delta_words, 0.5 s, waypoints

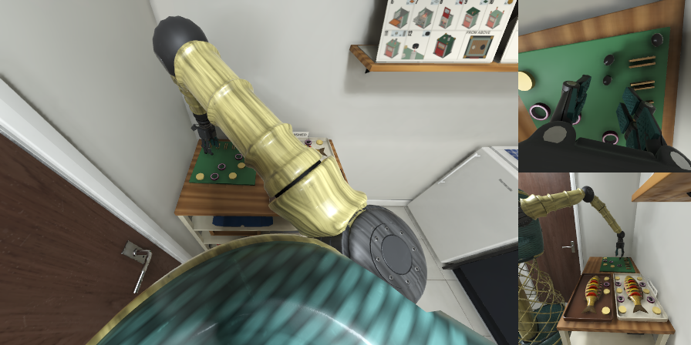R -278 707 774, 0 100 0, 48 0 88, 56. Base. Head -40 51. Camera 790, 0 77 64, 100 0 0

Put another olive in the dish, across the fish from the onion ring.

R left 1 down 4 away 1 tipaway 0 B500500500
